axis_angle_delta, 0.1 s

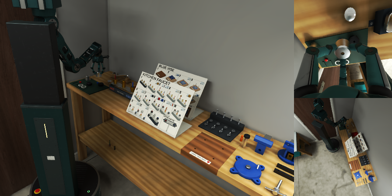R 497 -216 120, 0 0 -100, -100 -6 0, 40, tips 0 -28 152, 23 13 152, -26 15 152. Base. Camera -1285 -526 791, 89 -6 -45, -4 -100 5

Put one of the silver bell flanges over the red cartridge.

position: -2.5 -4.1 2.6; rotation: 0.02 -0.02 -1.00 1.5; gripper: 2.5; thumb: 0.0 1.5 -0.6; index: -2.1 -1.2 -1.0; middle: 2.1 -1.1 -0.9
base: 0.0 0.0 0.0
